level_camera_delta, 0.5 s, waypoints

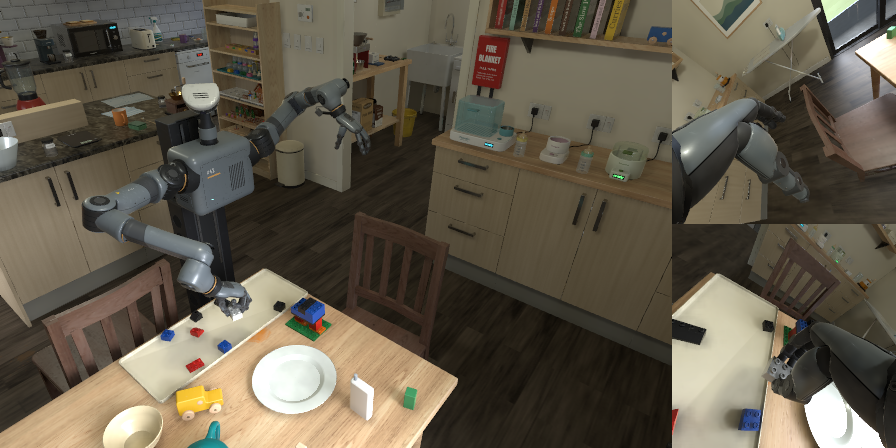R -319 978 1080, 0 100 1, 83 -1 55, 25, tips 16 26 123, 25 68 124, 6 68 124, -13 42 57. L 60 674 1667, 1 100 0, -91 1 42, 96, tips 17 13 122, 29 -106 123, 6 -107 125, -18 -107 121. Base. Camera 1106, 0 52 85, 100 0 0

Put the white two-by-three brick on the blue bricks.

R669486581500467499485t505537484i498480493m500482492r500500500 L500500500 B500500500
